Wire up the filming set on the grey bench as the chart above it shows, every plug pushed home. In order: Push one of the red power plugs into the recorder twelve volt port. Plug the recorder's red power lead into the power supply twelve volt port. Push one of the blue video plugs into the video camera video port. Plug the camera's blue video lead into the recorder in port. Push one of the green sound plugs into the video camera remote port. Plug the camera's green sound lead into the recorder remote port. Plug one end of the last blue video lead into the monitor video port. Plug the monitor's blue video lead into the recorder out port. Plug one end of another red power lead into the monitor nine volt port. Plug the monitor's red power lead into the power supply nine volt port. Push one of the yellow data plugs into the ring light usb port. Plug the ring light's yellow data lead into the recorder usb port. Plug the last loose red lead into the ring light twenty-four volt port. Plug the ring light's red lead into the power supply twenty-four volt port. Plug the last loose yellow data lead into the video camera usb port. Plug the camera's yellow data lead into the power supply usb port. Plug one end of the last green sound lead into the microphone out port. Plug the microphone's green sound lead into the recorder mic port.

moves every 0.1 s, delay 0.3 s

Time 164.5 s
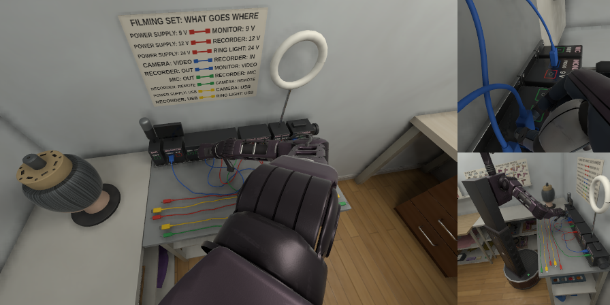C552 R480656376487576564401498483004t517530603i513556605m506538553r491536547l482535543e559591326 E441552

R499500500t501500499i500501499
Rt501499499i499504499
hold
hold
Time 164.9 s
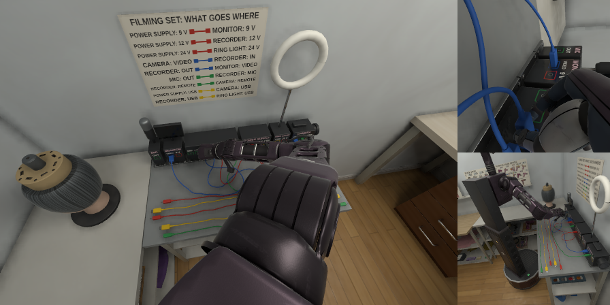C552 R480656374487576564401498483006t516528604i514555606m506538553r491536547l482535543e560591324 E441552

Ri500499500
hold
R500500499
R500500494499499500500t496497502i500499500m500499509r501498508l501498507
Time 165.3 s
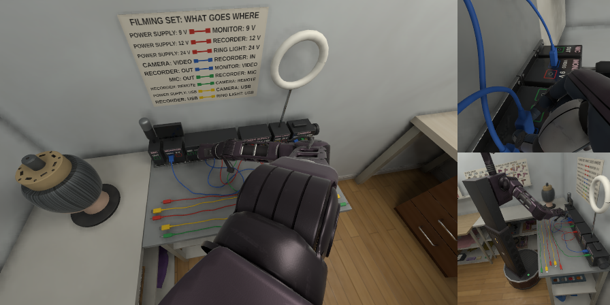C552 R480656374488576564401498484008t517527603i513559605m506538553r491536547l482535543e560591324 E441552

R501500489499497500500t496502500i500493498m500499508
R502500486499496500500t498508498i501488497m500500504r500499503l500499503
R501500486t500510497m500500497r500500498l500500498
R500501490499498500500t501504499i501496499m500500497
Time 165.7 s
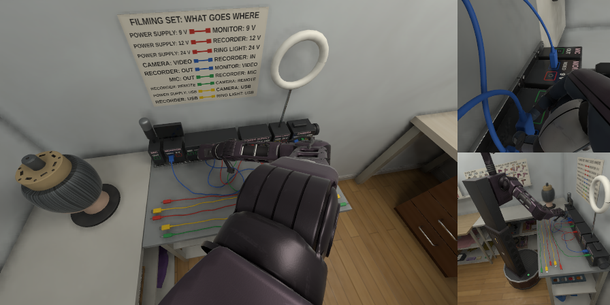C552 R480656374487576564401498483008t516526603i513558605m506537555r491535549l482534544e560591323 E441552

R500500496500499500500t500497501i500502501m500500497r500500498
Rt499489503i499508503m500499503r500500502l500500502
Rt499498502i499501502m500500505r500500504l500500504
Rt499502501i500498501r500500504
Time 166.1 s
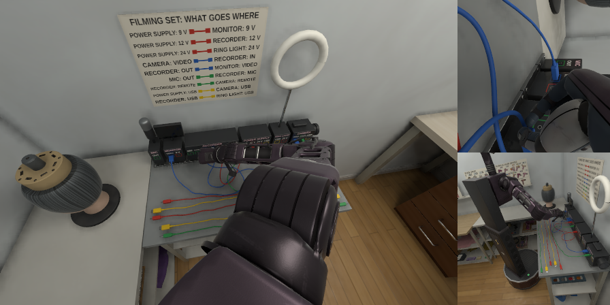C552 R480656369484577562402497479000t514532602i514549603m506536557r492534551l482533546e562590323 E441552

Rt500506500i501494500
Rt500506500i501493500
Rt500505500i501494500
Rt500505500i501493499
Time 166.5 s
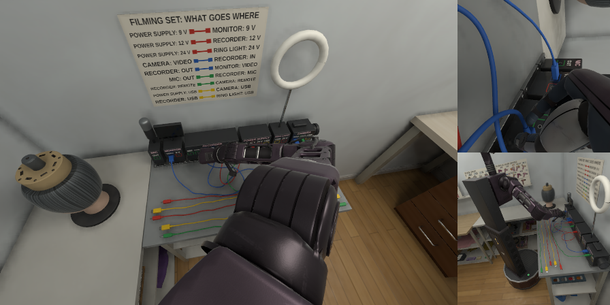C552 R481656369484577562402497479004t513528605i513552606m506536562r492534555l482533550e562590323 E441552

Rt500503499
Rt500510496i501488496m500500499r500500499l500500499
Rt501516494i502483493m500500497r500500497l501500498
Rt501518493i503482492
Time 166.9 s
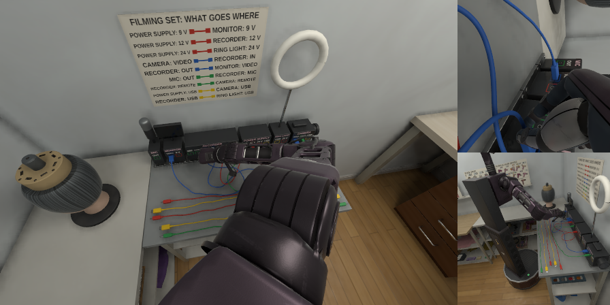C552 R481656369484576563402497479000t513531605i514547606m506536562r492534555l482533550e562590323 E441552

Rm500500497l501500498
Rm500500497r500500498l500500498
Rt502512496i500488495r500500498l500500498
Rt502508498i500491497m500500497r500500498l500500498
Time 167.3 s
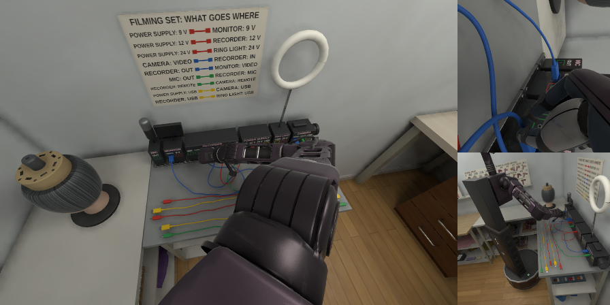C552 R481656369485577562402497479000t513532605i517544606m506536559r492534553l483533548e562590323 E441552

Rr500500498l500500498
R499499501t502510497m500501498r500501498l500501498
R499499503t502512496i502488496
R498499505t502514495i502487495m500501499l500501499
R498499506t501515495i502485494m500500499r499501499l500501499
R498499508t502517494i503484493
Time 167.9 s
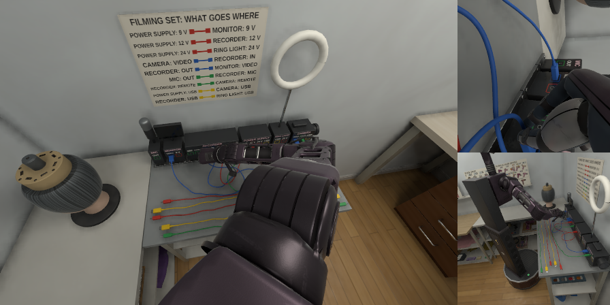C552 R481656369485577562402497479000t512531605i514545606m506537555r492534549l482533545e562590323 E441552

R498500509t501518493i502482492m500500499r500501499
R498500509r500501499
R498500511l500500499
hold
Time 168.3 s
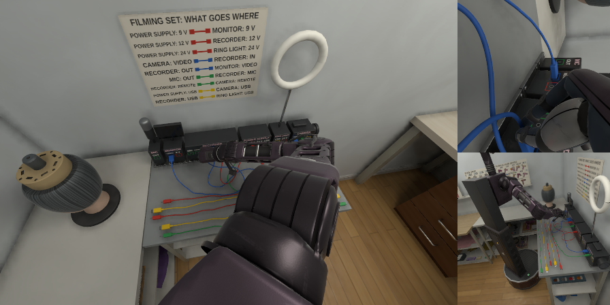C552 R481656370485577562402497479000t515532605i517545606m506537554r491535548l482535544e562589325 E441552

Rt498514495i501485494
Rt497510497i500489496m500500501r500500501l500500501
Rm500500502r500499502l501499502
Rm500499503
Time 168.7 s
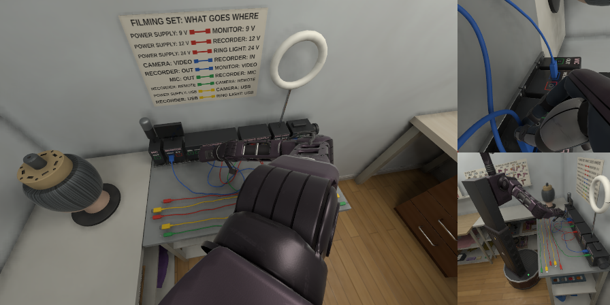C552 R480656371484577562402497479000t516532605i515545606m506538553r492536547l482535543e561589326 E441552

R498500509
R498500505t498512496i501487495l500500501
R499500502t498513495i502486494
R499500499t499515495i503485494m500501499l500501500
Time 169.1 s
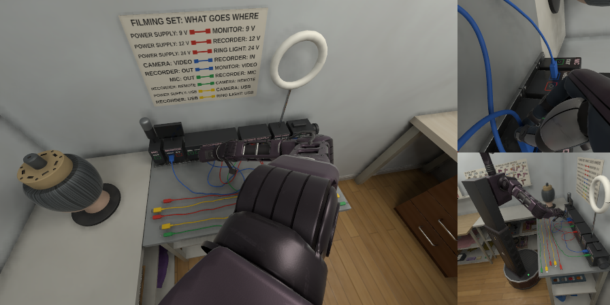C552 R480656371484577562402497479000t516532605i514545606m506537555r492535549l482534544e561588327 E441552

R499500498t499513495i502487495l500501500
Rt498505498i499494498m500500502r500500502l500500501
Rt498496499i498503499m500500505r500498503l501498503
Rt498494499i499507499r500499505l501498503
